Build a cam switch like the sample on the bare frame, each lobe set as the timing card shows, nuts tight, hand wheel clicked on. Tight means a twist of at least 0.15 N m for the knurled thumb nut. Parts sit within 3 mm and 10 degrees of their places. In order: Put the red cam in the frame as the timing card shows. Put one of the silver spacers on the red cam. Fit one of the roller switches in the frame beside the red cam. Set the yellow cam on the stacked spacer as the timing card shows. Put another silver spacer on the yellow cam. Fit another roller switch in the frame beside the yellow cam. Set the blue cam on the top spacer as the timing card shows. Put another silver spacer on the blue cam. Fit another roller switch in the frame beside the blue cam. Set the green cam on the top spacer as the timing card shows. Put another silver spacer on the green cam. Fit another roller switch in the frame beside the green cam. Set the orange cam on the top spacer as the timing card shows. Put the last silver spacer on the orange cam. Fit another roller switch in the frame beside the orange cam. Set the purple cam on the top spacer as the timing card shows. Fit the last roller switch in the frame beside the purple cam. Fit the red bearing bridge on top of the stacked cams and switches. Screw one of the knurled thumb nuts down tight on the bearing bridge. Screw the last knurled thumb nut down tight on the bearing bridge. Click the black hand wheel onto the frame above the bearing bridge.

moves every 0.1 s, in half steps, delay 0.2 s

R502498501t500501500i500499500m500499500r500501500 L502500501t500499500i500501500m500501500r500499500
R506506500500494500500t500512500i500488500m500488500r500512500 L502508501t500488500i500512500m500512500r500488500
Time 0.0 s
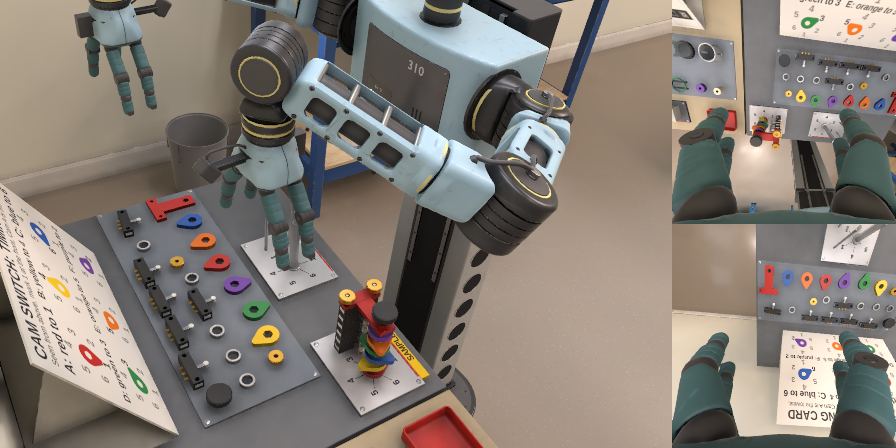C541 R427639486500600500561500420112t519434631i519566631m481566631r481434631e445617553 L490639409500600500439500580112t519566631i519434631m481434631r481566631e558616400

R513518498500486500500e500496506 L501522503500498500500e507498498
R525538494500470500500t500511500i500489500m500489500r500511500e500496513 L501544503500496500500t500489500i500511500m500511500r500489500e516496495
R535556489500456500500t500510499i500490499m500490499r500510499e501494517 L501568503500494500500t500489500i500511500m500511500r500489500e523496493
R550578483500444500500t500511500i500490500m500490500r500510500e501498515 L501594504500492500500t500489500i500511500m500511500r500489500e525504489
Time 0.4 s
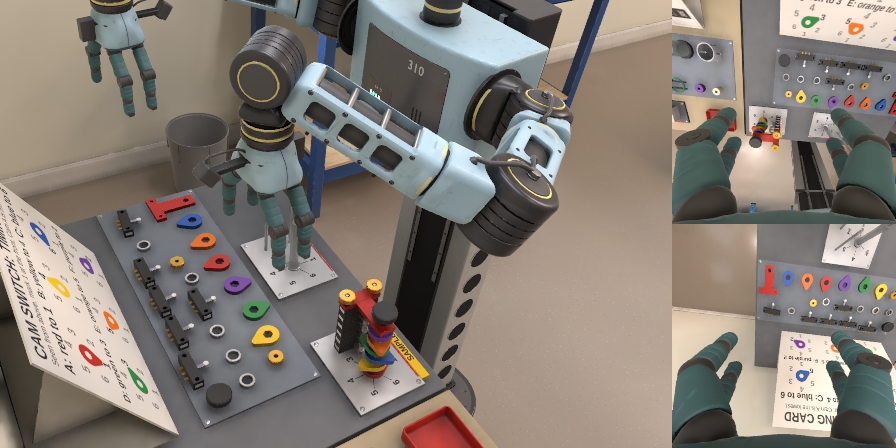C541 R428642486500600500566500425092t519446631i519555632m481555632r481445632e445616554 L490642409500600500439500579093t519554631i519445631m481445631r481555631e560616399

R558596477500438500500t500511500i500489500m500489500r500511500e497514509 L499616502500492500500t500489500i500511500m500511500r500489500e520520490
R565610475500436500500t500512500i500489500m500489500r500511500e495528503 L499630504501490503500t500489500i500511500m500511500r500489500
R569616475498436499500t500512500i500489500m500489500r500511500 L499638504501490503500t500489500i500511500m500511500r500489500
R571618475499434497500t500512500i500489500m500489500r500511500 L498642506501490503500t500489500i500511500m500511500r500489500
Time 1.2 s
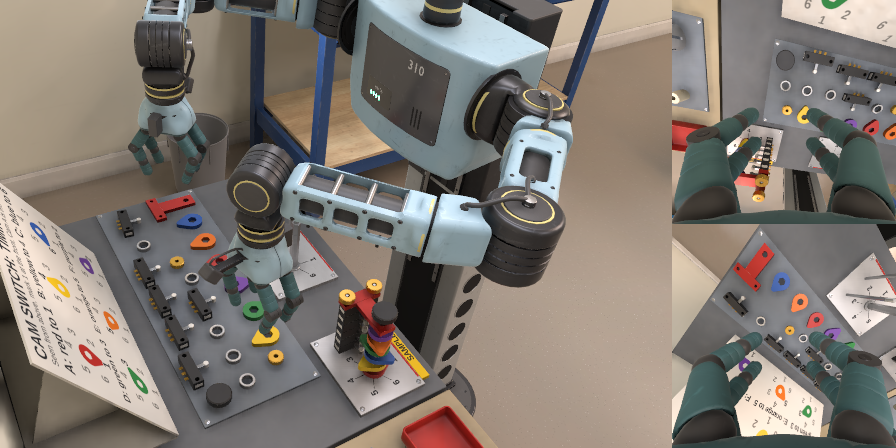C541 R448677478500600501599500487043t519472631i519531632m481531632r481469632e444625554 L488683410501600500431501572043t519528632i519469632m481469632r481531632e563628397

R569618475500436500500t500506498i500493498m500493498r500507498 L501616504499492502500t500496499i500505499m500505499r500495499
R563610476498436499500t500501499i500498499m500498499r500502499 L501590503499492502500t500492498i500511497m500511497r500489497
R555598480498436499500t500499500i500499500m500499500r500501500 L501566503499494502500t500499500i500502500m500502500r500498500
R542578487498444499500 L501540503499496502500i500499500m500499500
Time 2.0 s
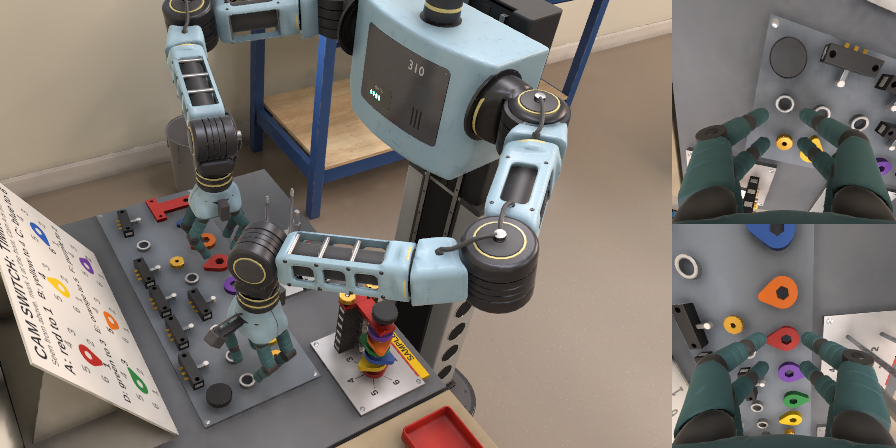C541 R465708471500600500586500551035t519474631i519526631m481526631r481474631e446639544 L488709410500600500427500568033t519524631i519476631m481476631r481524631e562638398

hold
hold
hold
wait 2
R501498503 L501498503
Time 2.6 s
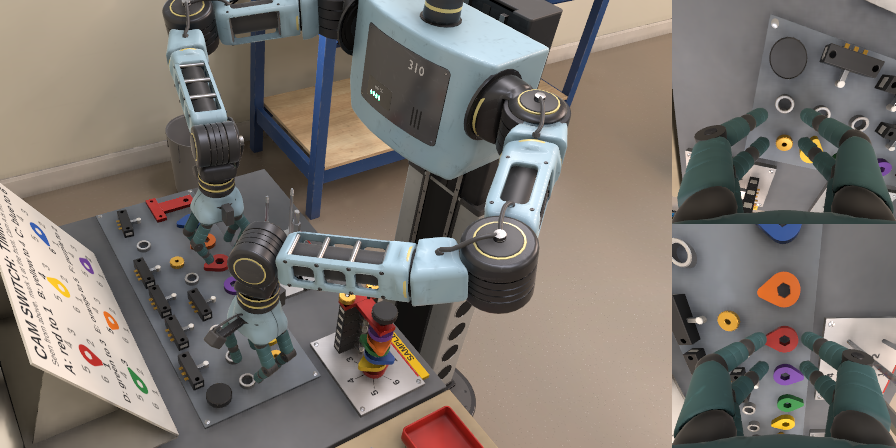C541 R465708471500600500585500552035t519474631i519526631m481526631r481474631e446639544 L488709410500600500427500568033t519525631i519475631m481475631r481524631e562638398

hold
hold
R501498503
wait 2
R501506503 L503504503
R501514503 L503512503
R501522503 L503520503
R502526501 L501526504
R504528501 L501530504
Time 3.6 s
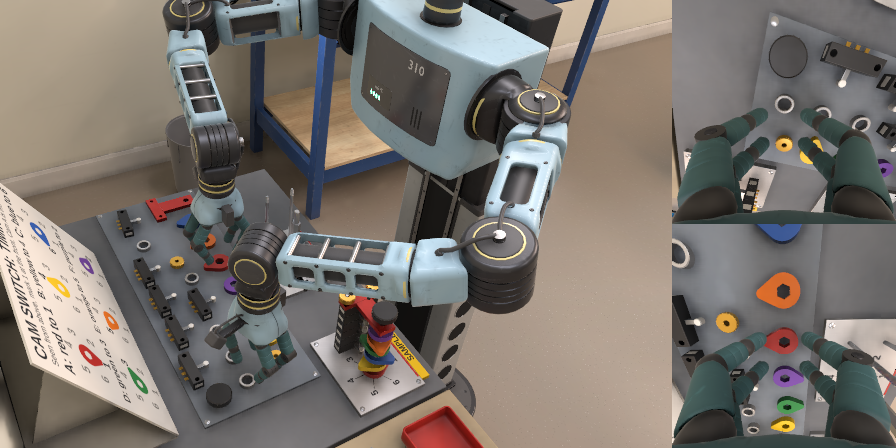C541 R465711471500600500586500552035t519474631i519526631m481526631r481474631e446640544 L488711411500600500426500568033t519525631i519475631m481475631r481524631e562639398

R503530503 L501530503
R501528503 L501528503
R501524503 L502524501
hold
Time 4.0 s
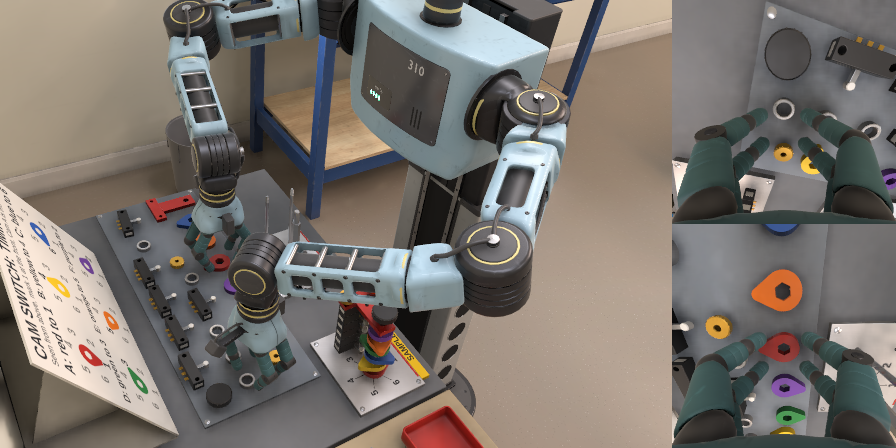C541 R465716471500600500586500552035t519474631i519526631m481526631r481474631e446642543 L488716411500600500427500568033t519525631i519475631m481475631r481524631e561641398

hold
R502504501
R500504500
hold
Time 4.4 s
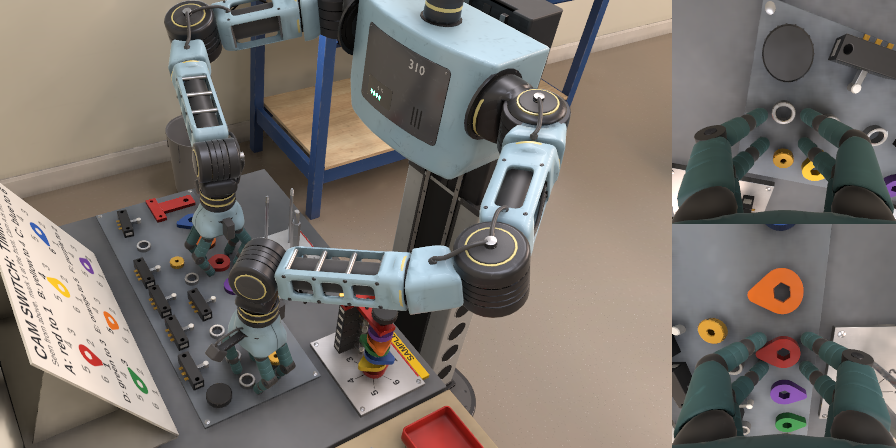C541 R466717471500600500586500552035t519474631i519525631m481525631r481474631e447643543 L488717411500600500427500568033t519524631i519475631m481476631r481524631e561642399

hold
R500502500t500512500i500488500m500488500r500512500
R500500500 Lr500501500
Rt500509500i500491500m500491500r500509500 Li500500501m500500501
Rt500502499i500495498m500495498r500505498
Rt500502498i500495497m500494497r500505497
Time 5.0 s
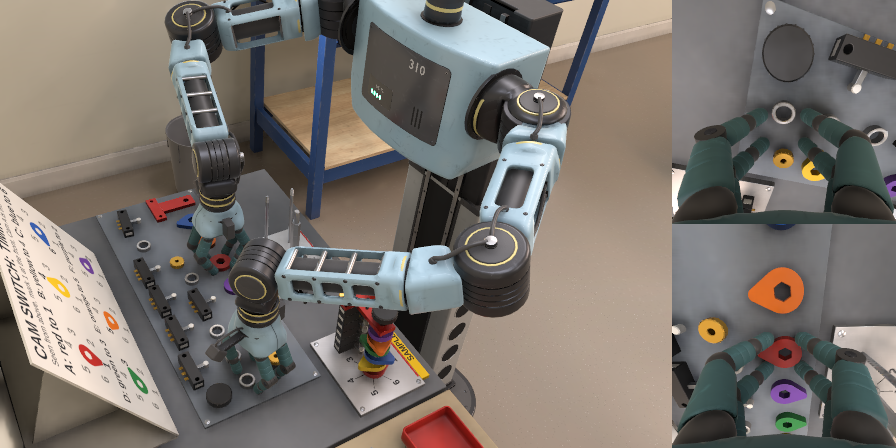C541 R466717471500600500585500552019t519483632i519518632m481519632r481482632e447643543 L488717411500600500427500568033t519525631i519476631m481476631r481524631e561642399

hold
hold
R501498503
R501490503 Lm500499500
R504480501 Li500499500
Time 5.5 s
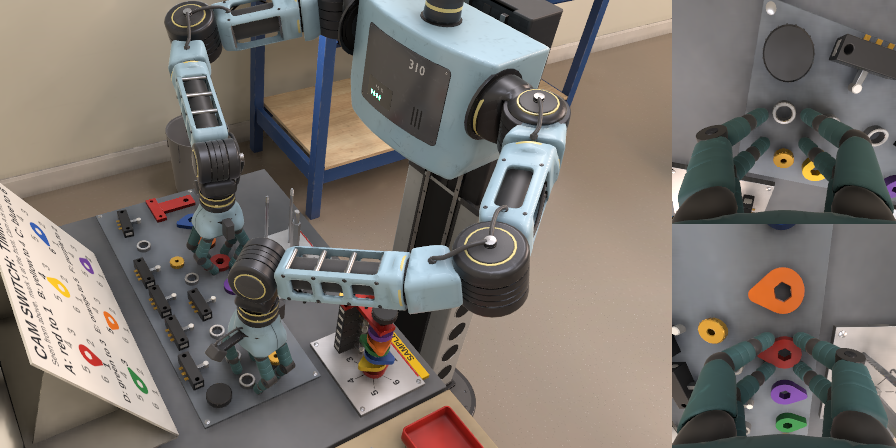C541 R465717471500600500585500552018t519483630i519517630m481518630r481482630e447643543 L488717411500600499427501568032t519525631i519476631m481476631r481525631e561642399

R506464500
R511452499500496500500
R515442501500478500500
R519438500500456500500 Lm500499501r500500501
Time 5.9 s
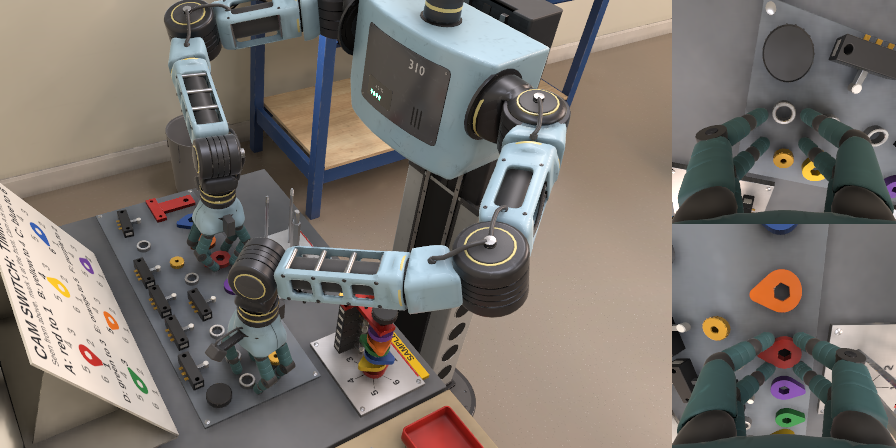C541 R466713472500600500585500552018t519483630i519517630m481518630r481482630e446641544 L488717411500600500427500568032t519524631i519476631m481476631r481525631e561642399

R521438501500426500500 Li500499501
R523438501500402500500 Lm500498501
R523440501500386500500
R525440502502380501500
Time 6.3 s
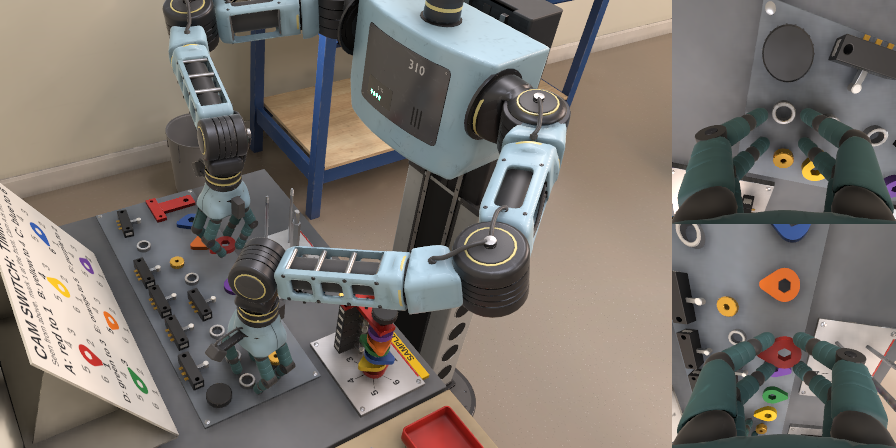C541 R469702471500600499562501579018t519483630i519517630m481518630r481482630e446636544 L488717411500600500427500568033t519524631i519476631m481476631r481524631e561642399

R527442501502378501500 Li500499500
R529442501502378501500 Lr500501500
R532442500500378500500 Lm500499500
R534444501500378500500
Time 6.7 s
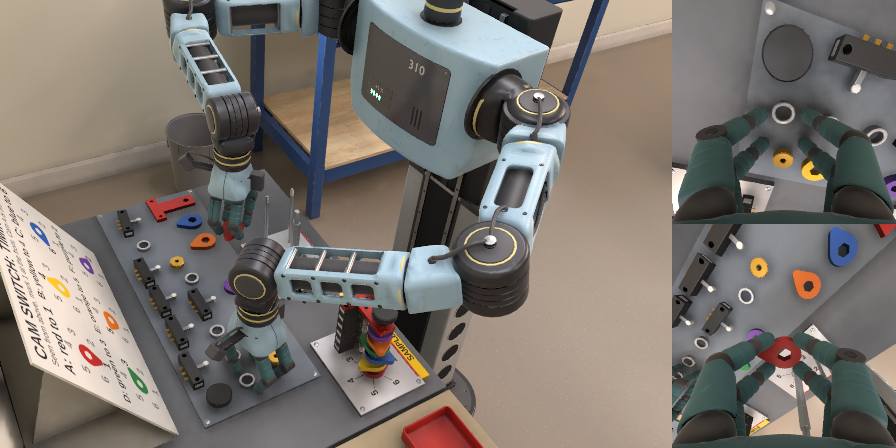C541 R473692472499600500497500600018t519483630i519517630m481518630r481482630e445632543 L488717411500600500427500568033t519524631i519475631m481475631r481524631e561642399

R538446500500378500500
R542452501502378501500 Lr500501500
R548460501502378501500e504480480
R554468501502378501500e506482477
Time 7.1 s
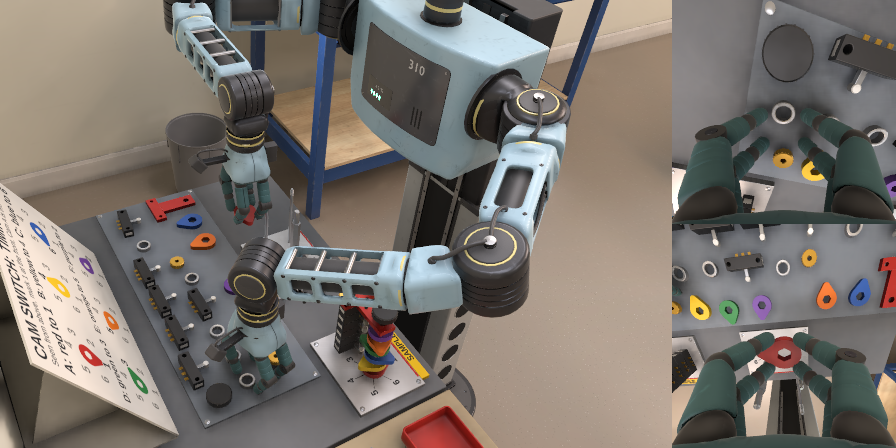C541 R479683472499600499433500574018t519483630i519517630m481518630r481482630e446628540 L488717411500600500427500568033t519524631i519475631m481475631r481524631e561642399

R559480500501378498500e510488470
R563490500501378498500
R565496502501378498500
R563500502500382500500
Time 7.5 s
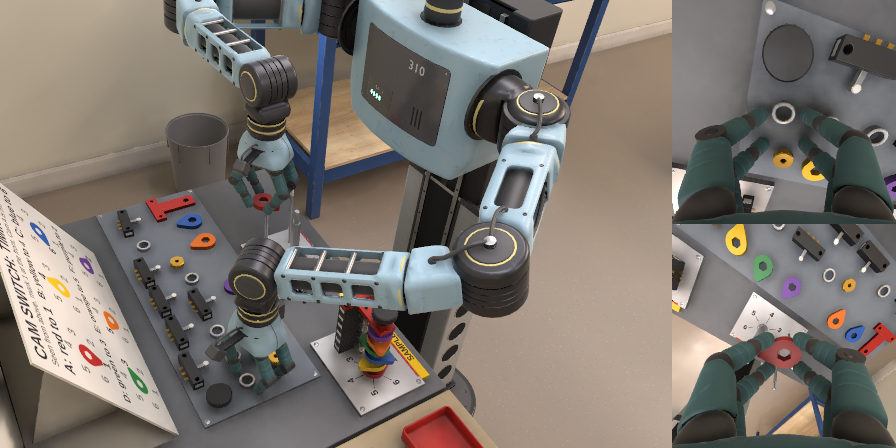C541 R487679472499600500402499522018t519483630i519517630m481518630r481482630e447625536 L488717411500600500427500568033t519524631i519476631m481476631r481524631e561642399

R552506500500402500500
R540512501500428500500
R525510502500458500500
hold
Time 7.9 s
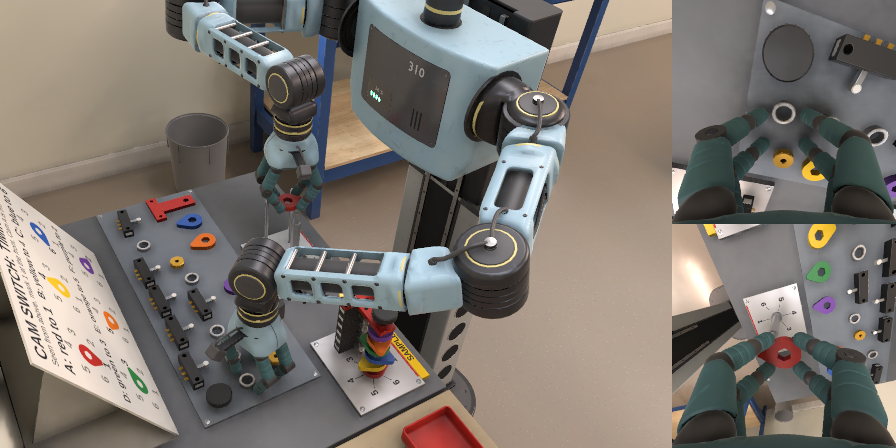C541 R497679472499600500409499459018t519483630i519517630m481518630r481482630e449626530 L488717411500600500427500568033t519524631i519476631m481476631r481524631e561642399

Lm500498500
hold
R500500500501500498500
hold
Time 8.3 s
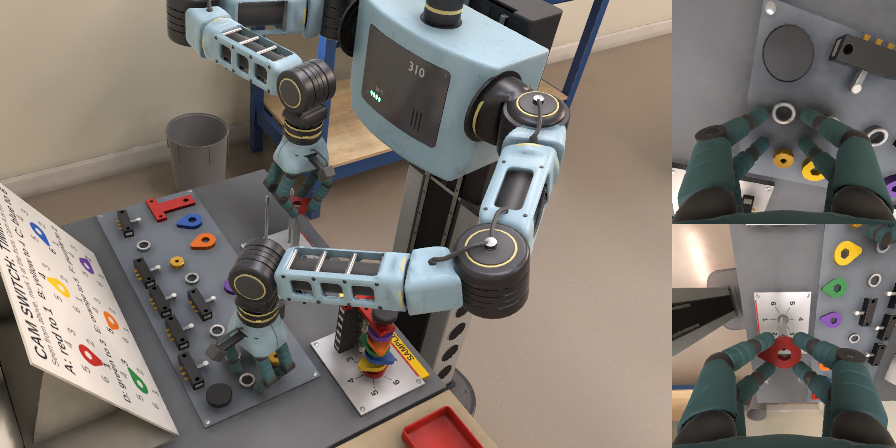C541 R499680472499600500415499448018t519483630i519517630m481518630r481482630e449627530 L488717411500600500427500568033t519524631i519476631m481475631r481525631e561642399

hold
hold
hold
Lm500500501
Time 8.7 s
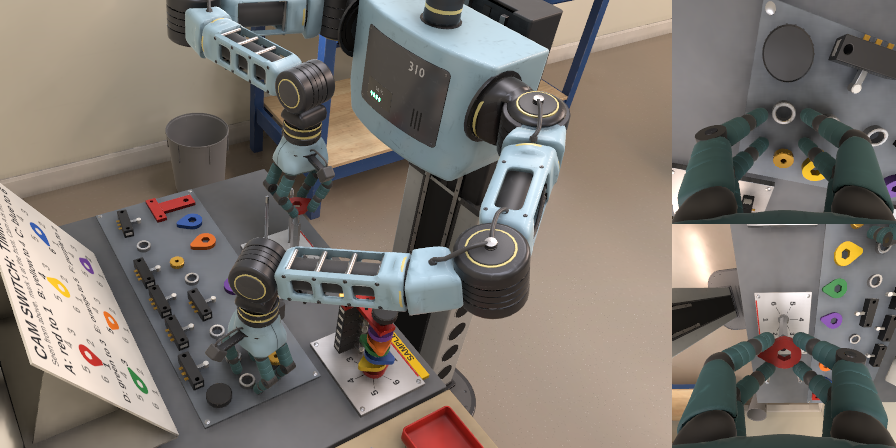C541 R499680472500600500415500448018t519483630i519517630m481518630r481482630e449627530 L488717411500600500427500568033t519524631i519476631m481475631r481525631e561642399

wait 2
R503504505500494500500
R502510507500490500500
R503520505
R501526503 L501506503i500498500
R501530503
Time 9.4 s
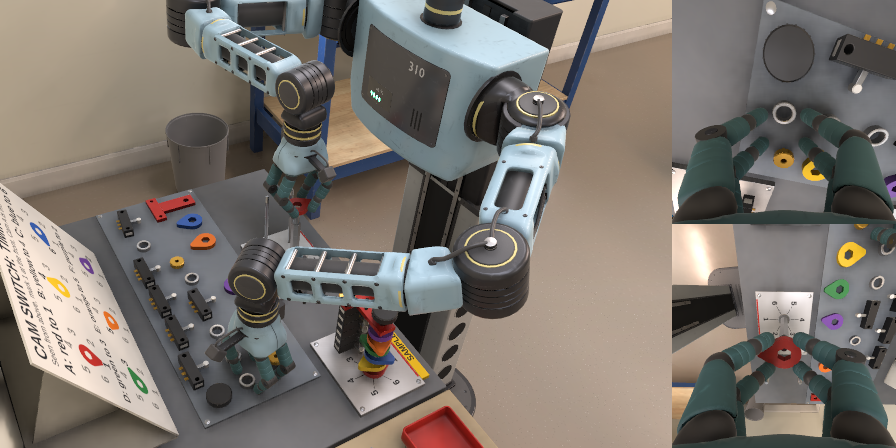C541 R499682472500600500417500445018t519483630i519517630m481518630r481482630e449628530 L488717411500600500427500568033t519524631i519476631m481475631r481525631e561642399

R501530503
R501526503
R500522500
R500516500
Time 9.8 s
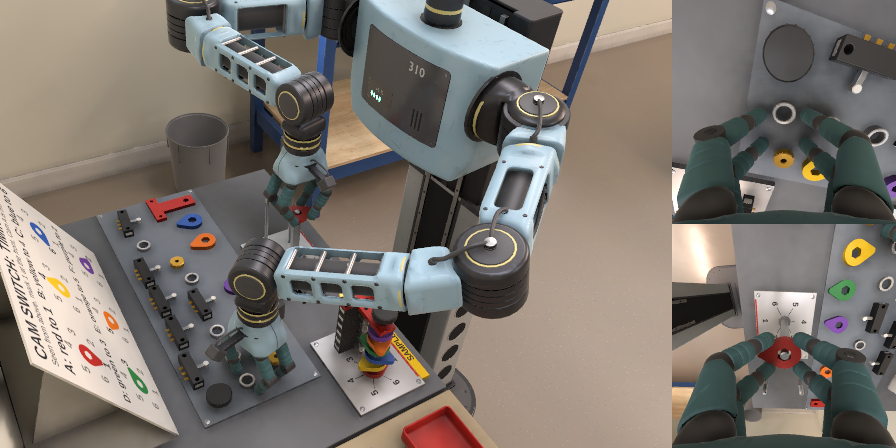C541 R499687473500600500417500444018t519483630i519517630m481518630r481482630e449630530 L488717411500600500427500568034t519524631i519474631m481475631r481525631e561642399

R500512500 Li500500501m500501500
R501508503 Li500501501
R501508503
hold
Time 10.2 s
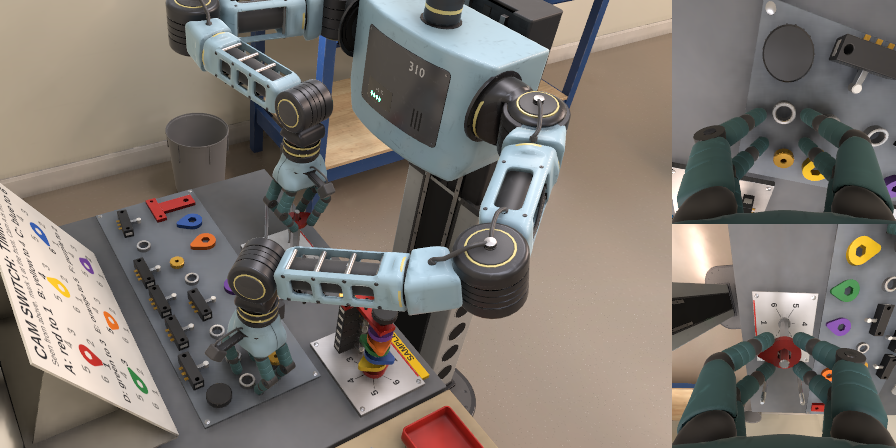C541 R499689472500600500417500444018t519483630i519517630m481518630r481482630e449631530 L488717411500600500427501568034t519524631i519474631m481475631r481525631e561642399

Li500501500
Lr500500501
Li500502500
hold
hold
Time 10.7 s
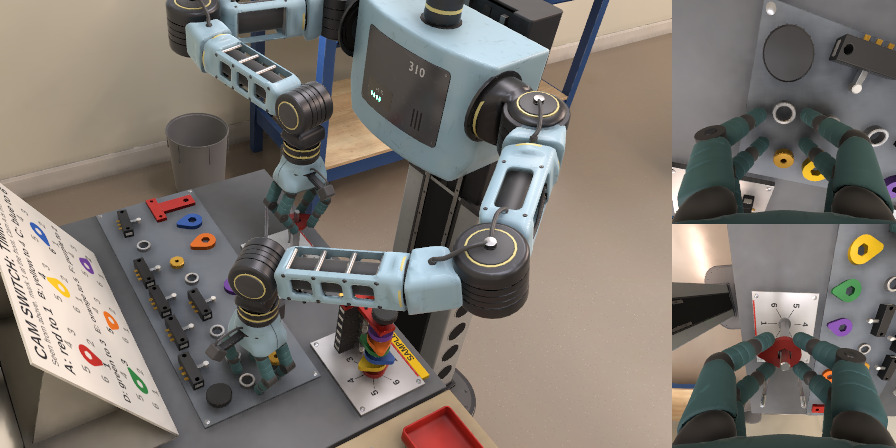C541 R499690472500600500417500444018t519483630i519517630m481518630r481482630e449632530 L488717411500600500427500568034t519524631i519474631m481475631r481524631e561642399

R500512500
R500528500 Li500503500m500501500
R500542500
R499548502
R499550502 Li500503500
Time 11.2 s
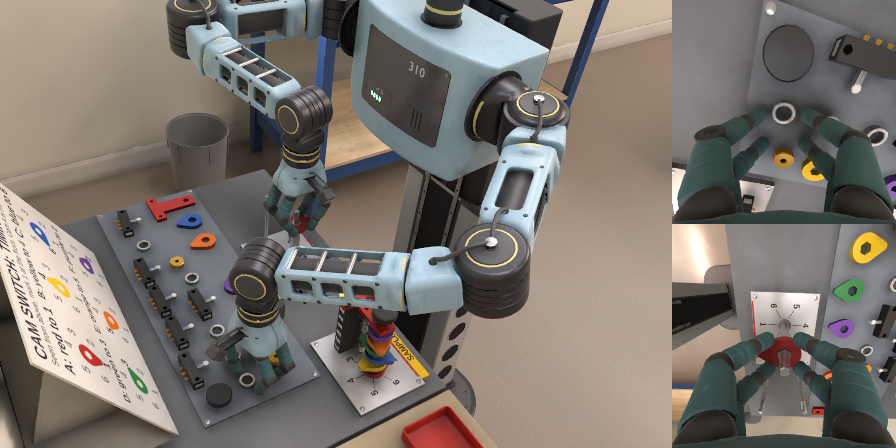C541 R499694472500600500417500444018t519483630i519517630m481518630r481482630e449633530 L488717411500600500427500568034t519524631i519475631m481476631r481524631e561642399

R501548503
R501540503
R501530503 Li500503499r500501500
Lr500500499
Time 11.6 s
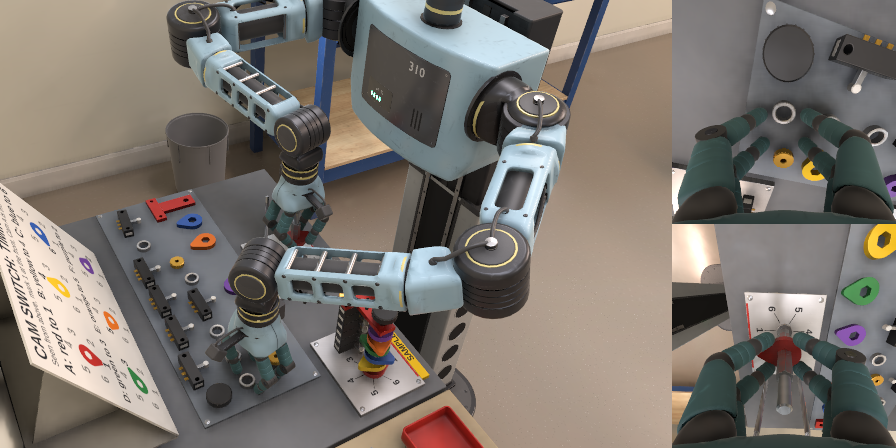C541 R499702472500600500417500444018t519483630i519517630m481518630r481482630e450637530 L488717411500600500426500568033t519524631i519475631m481476631r481524631e561642399

R500508500
hold
Li500499500
hold
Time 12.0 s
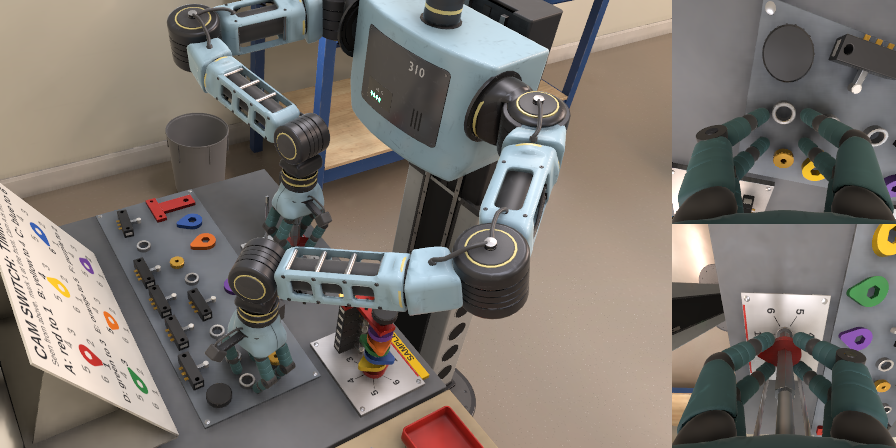C541 R499704472500600500417500444018t519483630i519517630m481518630r481482630e450638530 L488717411500600500427500568032t519524631i519477631m481476631r481524630e561642399

hold
R501498503t500501500i500497499m500496499r500504499 L501502503t500489500i500510500m500511500r500489500
R501494503t500498500i500501500m500500499r500499500 L501500503
R499482502t500494501i500505501m500505501r500495501 Lt500494500i500504500m500506500r500495500
R500466500t500494501i500506501m500506501r500494501 L502500501t500500499i500502499m500501499
R500440500t500494501i500507501m500506501r500494501 Lt500501499
R498418499t500497500i500504500r500497500
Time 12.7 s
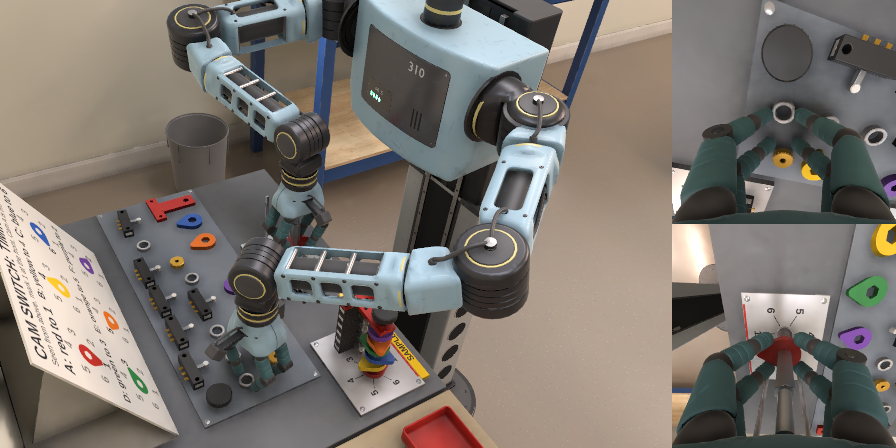C541 R499702472500600500417500444026t519478631i519521631m481521631r481479631e450637530 L488717411500600500427500568022t519518631i519481631m481483631r481517631e561642398

R492402497t500499500i500502500m500502500 Lt500497500i500504500m500502500r500499500
R484398492
R459414482
R435440468
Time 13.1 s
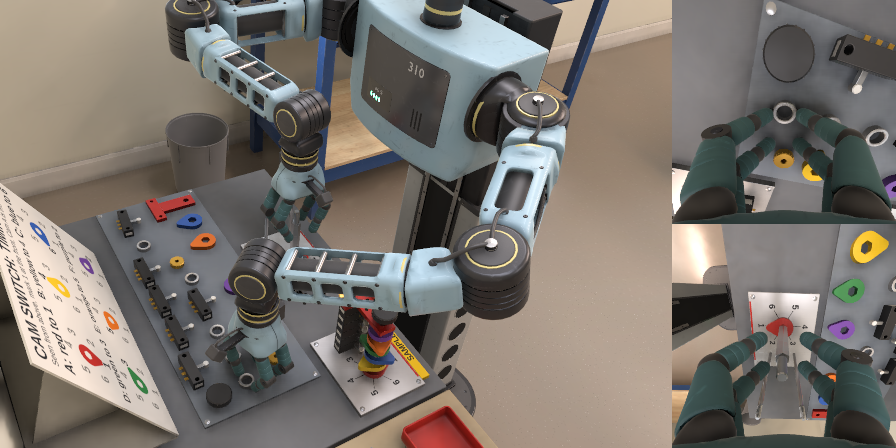C541 R498687472500600500417500444033t519476631i519524631m481524631r481476631e449630530 L488717411500600500427500568021t519519631i519482631m481484630r481517631e561642398

R408470455 L501500503
R389496447499502502500
R382522444e500504500 L503492505
R382544444499502502500 L504482508
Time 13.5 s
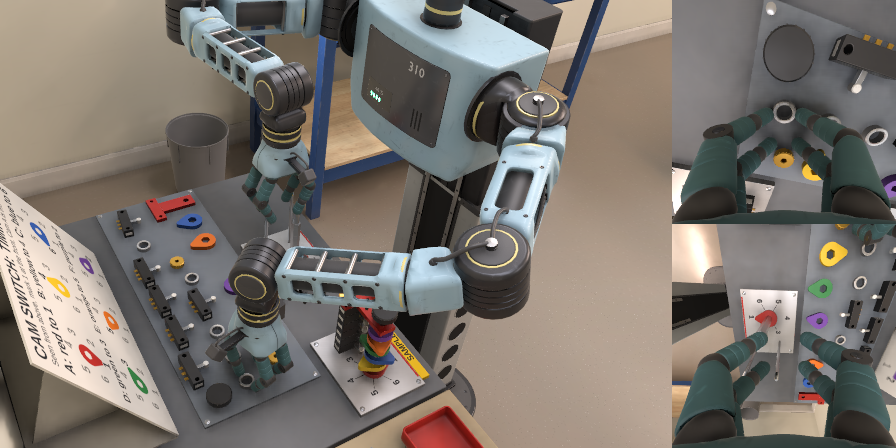C541 R487680466501600500417501444032t519476631i519524631m481524631r481476631e448628532 L488717411500600500427500568021t519519631i519482631m481485630r481517631e561642398

R383562447 L504468514
R387572448 L506456525
R390578449499502504500 L510442539500502500500
R396580451 L514432553500504500500
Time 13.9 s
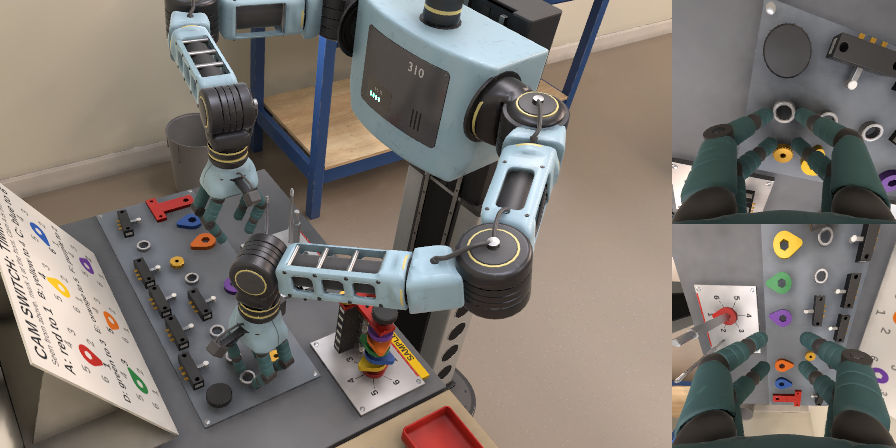C541 R467687456501600501416501445032t519476631i519524631m481525631r481476631e449631530 L488714412500600500427500568021t519519631i519481632m481485630r481517631e562640398

R408578459497502503500 L519424571500508500500
R423570466497502503500 L522418585501510498500
R447558476 L525416597501512498500
R466544487 L525416603501514498500
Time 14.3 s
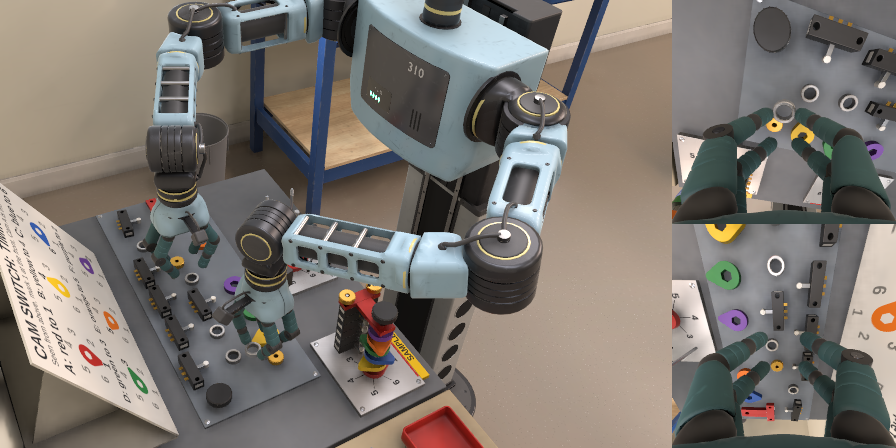C541 R449701447501600501416501446032t519476631i519524631m481525631r481476631e453637523 L491701423499600500429500570021t519519631i519481632m481485630r481516631e563636397

R483528494 L527418608501514498500
L529422611501514498500
L529428615501514498500
L532440620501514498500
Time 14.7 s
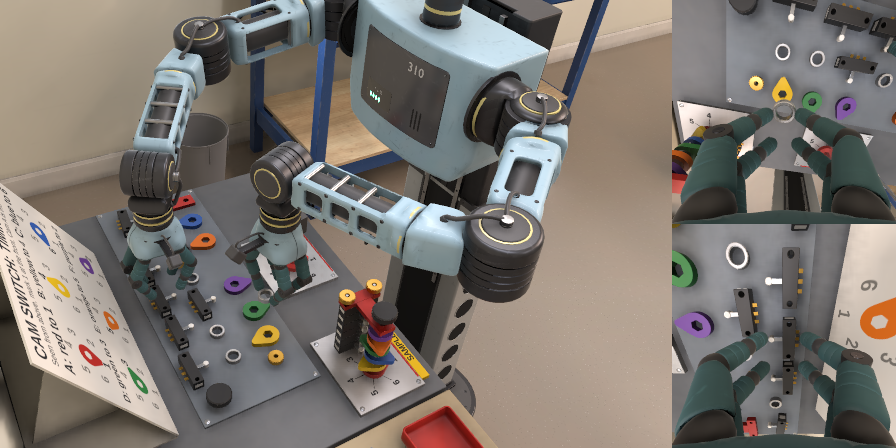C541 R445706445500600500416501446032t519476631i519524631m481525631r481476631e455639520 L494689438499600499434500575021t519519631i519481632m481485630r481516631e559631398

L533458625501514498500e441474531
L533476625501514498500
L529490615503514499500
L526498599503514499500
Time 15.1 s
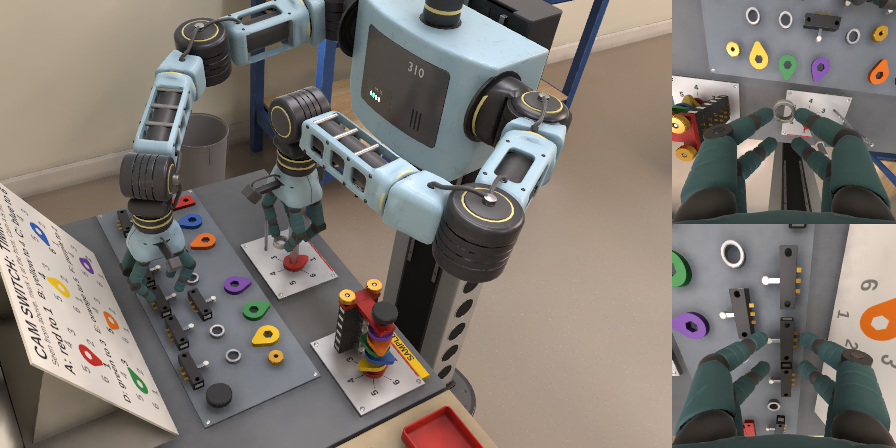C541 R445707445500600500416500446032t519476631i519524631m481525631r481476631e455640520 L499680457500600499440500580021t519519631i519481632m481485630r481516631e550627403

L520506574503512499500
L513510549
L508508526502504501500
L506504513
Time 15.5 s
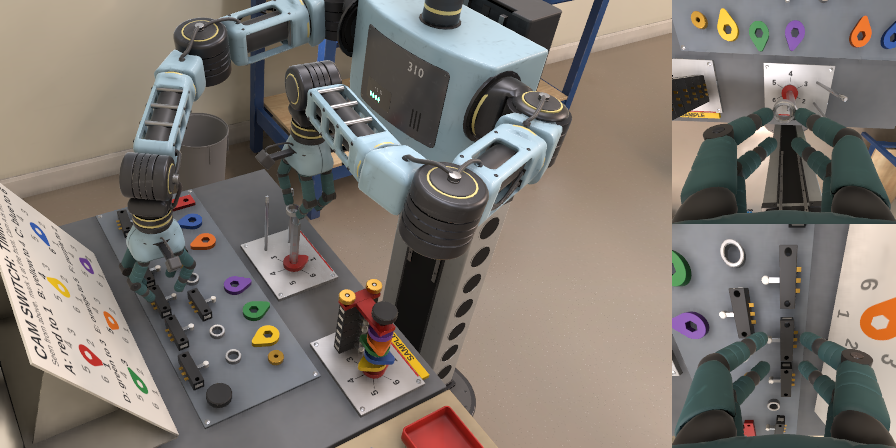C541 R445707445500600500416500446032t519476631i519524631m481525631r481476631e455640520 L502679473500600500446500584021t519519631i519481632m481485630r481516631e542626408

hold
hold
hold
hold
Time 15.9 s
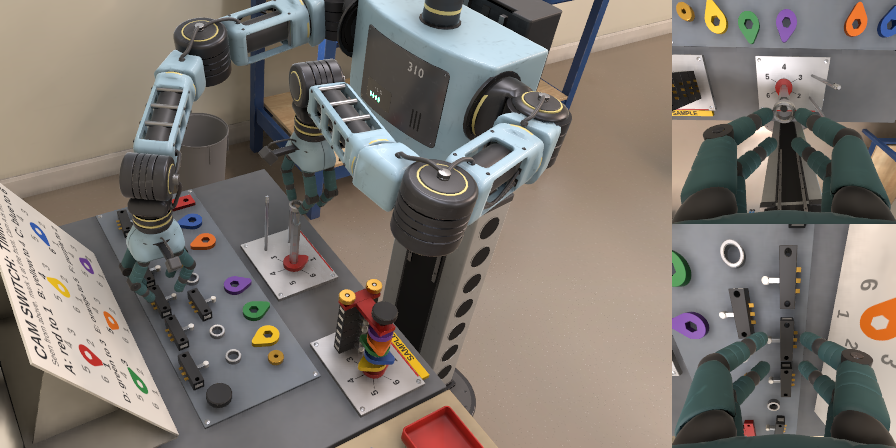C541 R445707445500600500416500446032t519476631i519524631m481525631r481476631e455640520 L503680475500600500447500585021t519519631i519481632m481485630r481516631e541627409

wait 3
R500504500t500503499i500496499m500496499r500504499 L501504503498500499500
R498512499500502500500 L503508503496500499500
R498518499i500497499r500503499 L503518503
R497522501t500502500i500498500m500498500r500502500 L502524501
R497524501t500501500 L502530501
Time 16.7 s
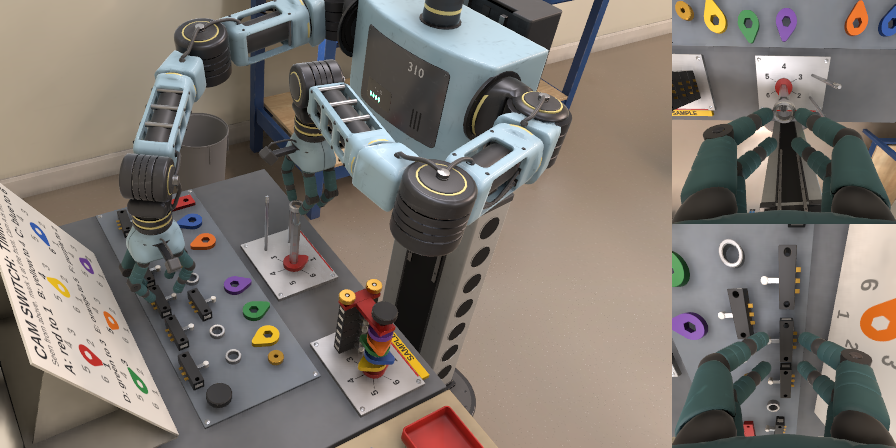C541 R444709445500600500415500447027t519478630i519521630m481521630r481479630e455640520 L503682475500600499447501585021t519519631i519481632m481485630r481516631e540627409

R499524502i500498500m500498500r500502500 L502530501
R502522501t500499501i500501501m500501501r500498501 L502526501
R502520501i500502501r500498501 L502520501
L501514503
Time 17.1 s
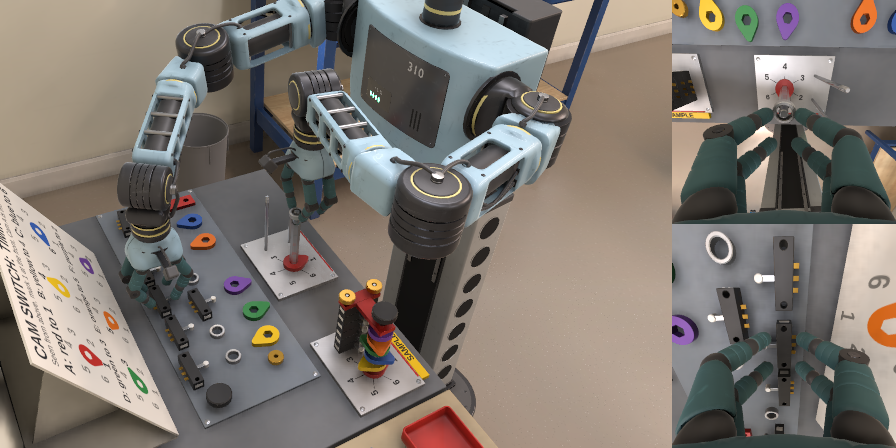C541 R444712445500600500415500447025t519479631i519520630m481520631r481480630e456642519 L503686475501600499447501585021t519519631i519481632m481485630r481516631e540629409

R501506503m500501500 L501510503
L502508501
L502508501
hold
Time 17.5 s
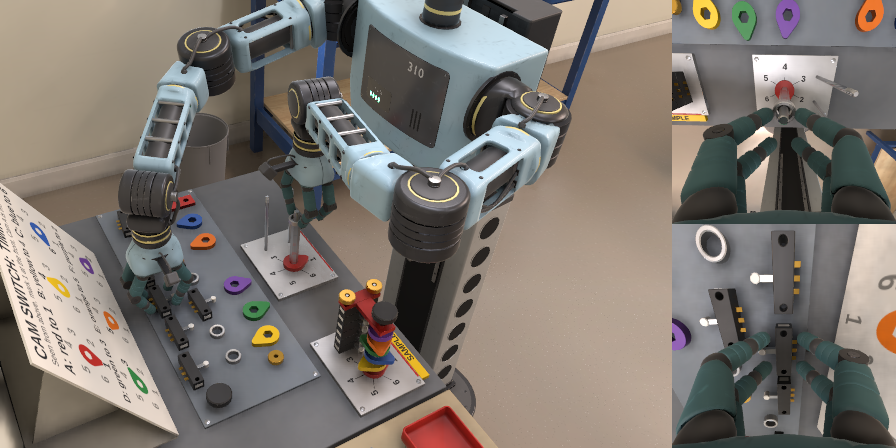C541 R444715445500600500415500447027t519478631i519522631m481522631r481478631e456643519 L503689475501600499447501585021t519519631i519481632m481485630r481516631e540630409

hold
hold
hold
L502514501
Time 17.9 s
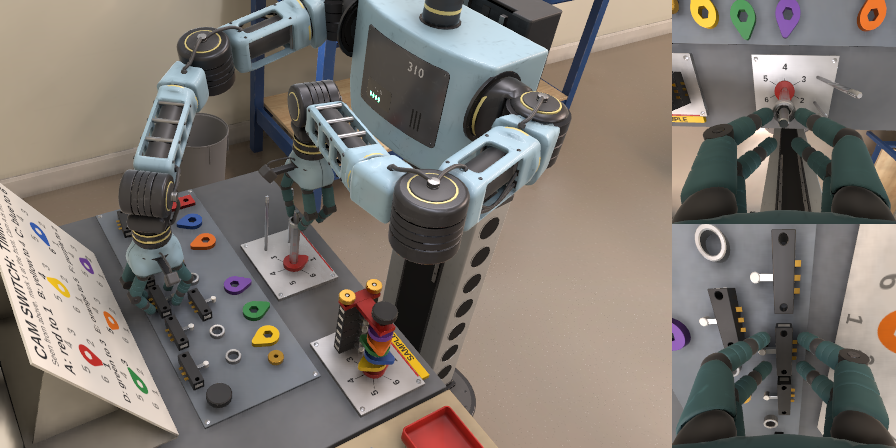C541 R444715445500600500415500447028t519478631i519522631m481522631r481478631e456643519 L503690475500600499447501585021t519519631i519481632m481485630r481516631e540631409

L502528501
L502542501
L502548501
L501550503
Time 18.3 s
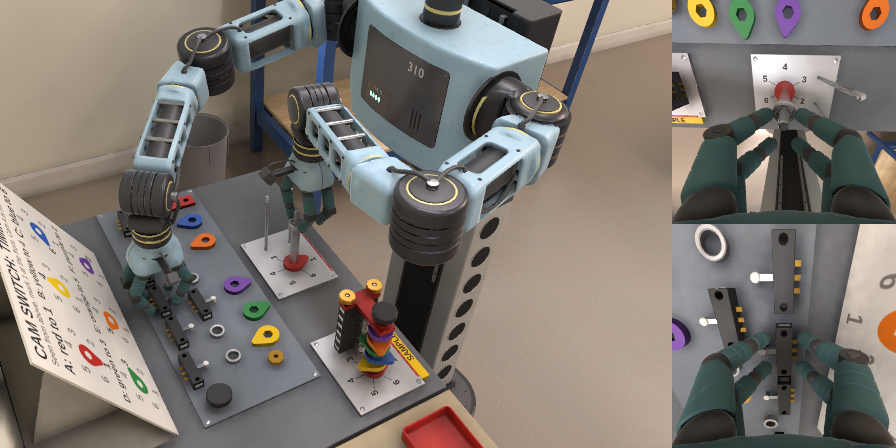C541 R444715445500600500415500447028t519478631i519522631m481522631r481478631e456643519 L503693475501600499447501585021t519519631i519481632m481485630r481516631e540633409

L502548501
L501540503
L504530501
L504518501
